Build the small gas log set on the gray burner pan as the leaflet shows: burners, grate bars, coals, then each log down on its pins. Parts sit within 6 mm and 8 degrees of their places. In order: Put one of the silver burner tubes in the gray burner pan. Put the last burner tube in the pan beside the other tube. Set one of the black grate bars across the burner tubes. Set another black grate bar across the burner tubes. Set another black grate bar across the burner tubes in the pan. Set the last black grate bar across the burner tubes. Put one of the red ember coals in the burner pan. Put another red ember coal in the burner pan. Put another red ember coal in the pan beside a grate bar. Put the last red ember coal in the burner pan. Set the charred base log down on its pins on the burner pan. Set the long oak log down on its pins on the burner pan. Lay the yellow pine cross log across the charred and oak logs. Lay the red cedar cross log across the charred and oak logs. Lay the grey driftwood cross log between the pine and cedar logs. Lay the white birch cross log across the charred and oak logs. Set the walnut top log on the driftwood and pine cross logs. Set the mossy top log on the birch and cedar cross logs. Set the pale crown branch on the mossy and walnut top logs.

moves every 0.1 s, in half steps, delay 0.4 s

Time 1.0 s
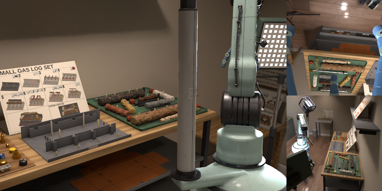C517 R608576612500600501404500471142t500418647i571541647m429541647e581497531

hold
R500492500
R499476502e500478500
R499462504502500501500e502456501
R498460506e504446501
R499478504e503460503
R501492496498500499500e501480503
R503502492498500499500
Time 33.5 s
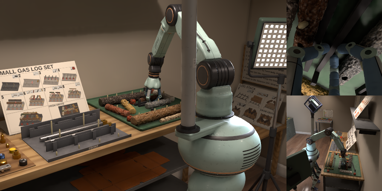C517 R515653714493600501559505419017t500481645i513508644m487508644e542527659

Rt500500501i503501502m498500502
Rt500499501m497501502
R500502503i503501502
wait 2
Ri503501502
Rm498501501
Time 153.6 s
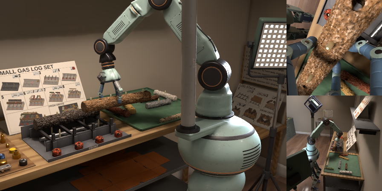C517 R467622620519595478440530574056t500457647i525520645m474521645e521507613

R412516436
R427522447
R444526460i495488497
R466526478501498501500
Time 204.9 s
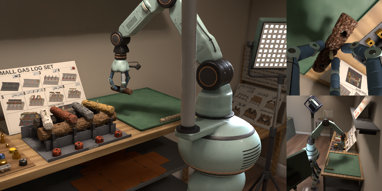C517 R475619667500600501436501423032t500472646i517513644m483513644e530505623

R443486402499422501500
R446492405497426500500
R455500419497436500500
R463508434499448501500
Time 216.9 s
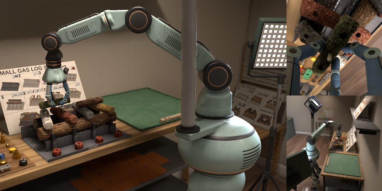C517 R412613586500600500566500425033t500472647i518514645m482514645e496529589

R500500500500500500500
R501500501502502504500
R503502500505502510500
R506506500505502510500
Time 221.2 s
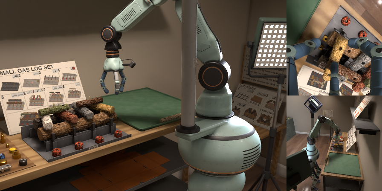C517 R474609622508599487426497433058t500463647i532519647m468519646e534497605

R611534565506576476500
R609538564506574473500
R607544564507574471500
R604550561509570473500
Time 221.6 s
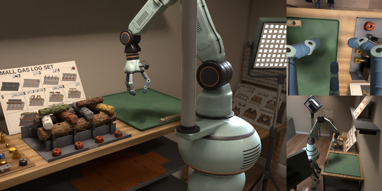C517 R498614635514597481402511485058t500463647i532519647m468519646e542495611

R596560558510566474500
R586568551509556476500
R561572537506540481500
R536568522504524490500
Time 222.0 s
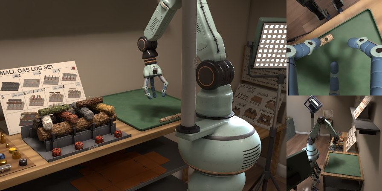C517 R522623649520595475412528539058t500463647i532518647m468519646e546496620

R515552511504510496500
R504536504
R500518500
hold
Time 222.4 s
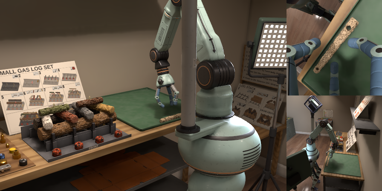C517 R538637658524593471438537569058t500463647i532519647m468519646e546504635

R500502500
hold
R504502504t500504500i497498500m503498501
R521508519t500504499i495497499m504497500
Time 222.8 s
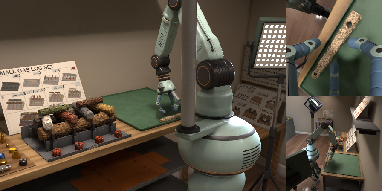C517 R539643659524593472440537571058t500463647i532519647m468519646e543509640

R536518532499502499500t500503500i497498500m503498500
R531530528t500504499i496497499m504498499
R518536516t500501500i500500501m500499500
R506532505i501500500
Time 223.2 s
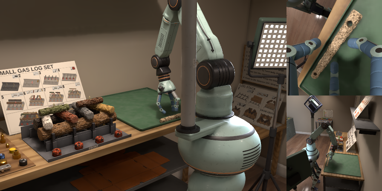C517 R540644659524593472440537571056t500464647i531518647m469518646e544509641

R500524500i501501500m499500500
R500512500
R501508499m500502501
Rt500499500i501503501
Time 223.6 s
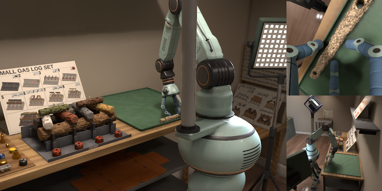C517 R546650665524592471441538571047t500468646i527516647m472516646e545514647

Rm499504501
Ri501504502m499504502
R500504500500500500500t500502500i498502501m502502501
R497502503501500501500t500506499i493499499m507499499
R496504504512500511500t500509498i489496497m511496497
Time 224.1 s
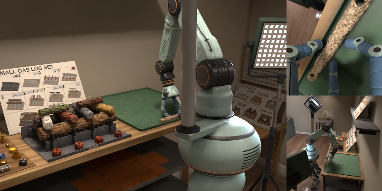C517 R546652665524593471441537571047t500467646i528514646m472514646e544515649

R493506505530500527500t500508498i490496497m510496497
R493504505540500533500t500497501i504503502m495503502
R497504503535500529500t500495502i508505503m491505503
R499506504524500519500t500495502i510505503m490505503
R499504504512500508500t500498501
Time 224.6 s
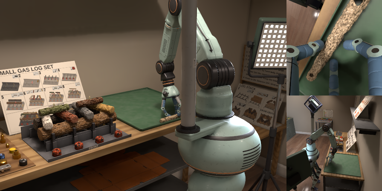C517 R545653665521594475439533572037t500472646i523512645m478512645e545514648

hold
Rt500501499i504503501m496502501
Rm497502501
Rt500513500i491495501m509495501
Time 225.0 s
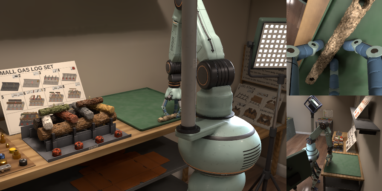C517 R544653667501600499436502577042t500469647i524513646m476514645e551508643

R500504500t500512500m510495500
Rt500511500i489495500m511494500
Rt500501498i497499498m502498498
Rt500504497i495496496m503496497
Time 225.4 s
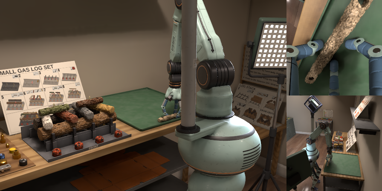C517 R544653667500600501436500577046t500469646i527515646m473515646e551508643

Rt500508495i492493495m506493495
R500496500i493493496
R497482500t500509497i494493497m506492497
R487460494500490500500i493494497m507494497
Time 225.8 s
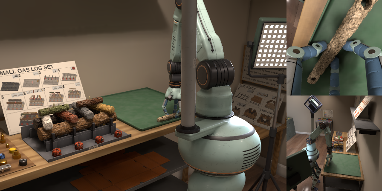C517 R544653667500600501436499577034t500475647i521514647m480514647e551507643

R471440484500476500500m507494497
R452432470500462500500
R430432458499446501500
R417436452499434501500
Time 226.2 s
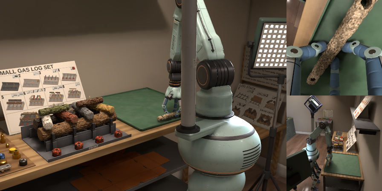C517 R543651667500600500435500576030t500475646i519512645m482512645e551506641

R410442448500428500500
R404448445500424500500
R402452444499424501500
R402456444499422501500
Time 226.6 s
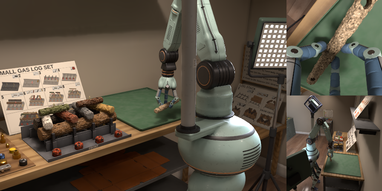C517 R533638661500600501417499556028t500475646i516512645m484512645e551497626

R402460444500422503500
R401462443501422501500
R404464445500424500500
R404468445500424500500
